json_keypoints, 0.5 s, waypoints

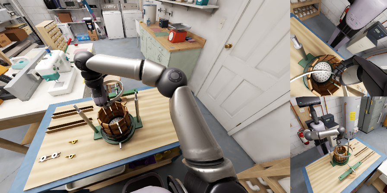R 463 61 1136, 38 -13 -92, -91 12 -39, 0, tips 12 35 104, 19 42 102, 6 47 105, -8 34 55. Base. Head -16 47. Camera 128 -22 1500, 65 -19 -73, -27 -96 0
{"arm": {"points": [417.1, 76.5, 1245.6, 471.7, 59.4, 1139.6, 453.5, 61.7, 1131.8], "thumb": [11.7, 34.5, 103.9], "index": [19.2, 41.9, 102.1], "middle": [6.3, 46.7, 104.9], "ring": [-8.4, 33.7, 55.4]}, "base": [0.0, 0.0, 0.000], "head": [-0.276, 0.824]}

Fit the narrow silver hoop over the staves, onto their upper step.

{"arm": {"points": [340.5, 101.6, 1233.3, 395.5, 84.9, 1127.5, 377.2, 87.2, 1119.6], "thumb": [16.8, 58.3, 92.0], "index": [16.3, 30.5, 95.8], "middle": [4.3, 36.7, 98.9], "ring": [-8.4, 33.7, 55.5]}, "base": [0.0, 0.1, 0.000]}
